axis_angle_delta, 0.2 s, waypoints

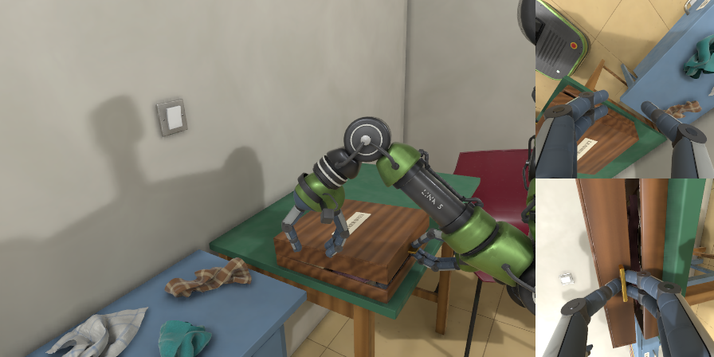R 312 0 847, 98 1 -21, -21 0 -98, 1, tips 0 -11 145, 12 7 146, -12 7 146. L 422 296 981, 17 -1 -99, 80 59 13, 45, tips 0 31 146, 12 -30 147, -12 -30 147. Base. Camera 74 821 1357, 61 -72 -34, -78 -62 -10

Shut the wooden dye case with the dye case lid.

right position: -0.2 -0.1 -1.1; rotation: -0.11 -0.94 -0.33 1.5; gripper: 0.0; thumb: 0.0 1.0 -0.4; index: 0.0 -1.2 -0.6; middle: 0.0 -0.9 -0.4
left position: -0.1 0.0 0.0; rotation: -0.63 -0.78 -0.03 0.1; gripper: 4.5; index: 0.0 0.0 0.0; middle: 0.0 0.0 0.0
base: 0.0 0.0 0.0
